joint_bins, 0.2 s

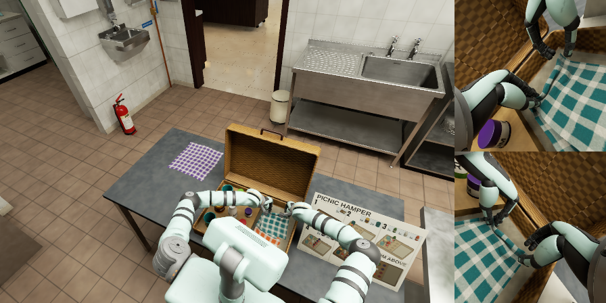R joints 90 38 -96 84 71 -43 79, 583 -24 853, -8 14 -99, 94 33 -3, 20, tips 13 23 105, 18 56 105, 4 55 105. L joints 66 40 -67 88 62 -62 73, 576 70 829, -6 -14 -99, -97 26 2, 0, tips 13 -32 106, 19 -43 106, 3 -44 105. Torso joints 238. Base. Camera -109 -104 1944, 62 36 -70, 47 -88 -5

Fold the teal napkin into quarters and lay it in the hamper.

131 132 129 136 126 120 139 62 128 128 128 128 128 128 128 128 128 128 128 128 128 128 128 128 0 128 128 128 128 128 128 128 128 128 128 128 128 128
